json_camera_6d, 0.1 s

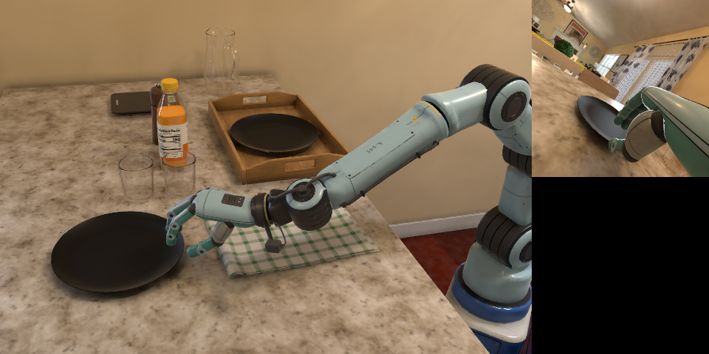R -160 130 1024, -61 63 48, -77 -60 -21, 27, tips 18 33 148, 25 78 149, 5 79 149, -15 79 145, -33 81 130. Camera 693, 4 -86 -51
{"arm": {"position": [-0.160, 0.130, 1.024], "rotation": [-0.151, 0.497, -0.854, -0.774, -0.597, -0.210], "gripper": 0.027, "thumb": [0.018, 0.033, 0.148], "index": [0.025, 0.078, 0.149], "middle": [0.005, 0.079, 0.149], "ring": [-0.015, 0.079, 0.145], "little": [-0.033, 0.081, 0.130]}}

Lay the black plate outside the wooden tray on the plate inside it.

{"arm": {"position": [-0.168, 0.153, 1.039], "rotation": [-0.151, 0.501, -0.852, -0.761, -0.609, -0.223], "gripper": 0.027, "thumb": [0.017, 0.033, 0.148], "index": [0.025, 0.078, 0.149], "middle": [0.005, 0.079, 0.149], "ring": [-0.015, 0.078, 0.145], "little": [-0.033, 0.081, 0.130]}}
